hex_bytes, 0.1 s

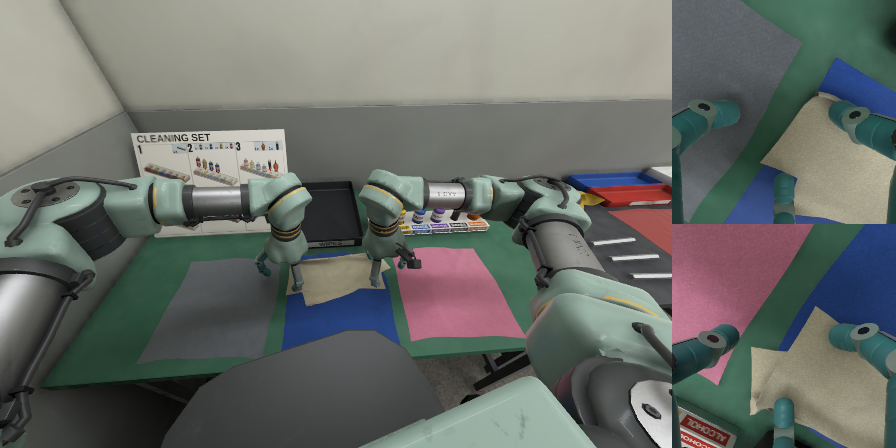R 121 475 345, 14 99 4, -99 14 -5, 76, tips 0 -46 146, 40 23 147, -40 23 147. L -124 477 329, -14 99 2, 43 5 90, 75, tips 0 46 146, 39 -23 146, -40 -23 147. Base. Head -17 43. Camera 507, 0 69 73, 100 0 0

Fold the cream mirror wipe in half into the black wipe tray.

80280F8128008008007688008008008008008008008008007FD7FD81180080080077A800800800800800800800800800800800800800800
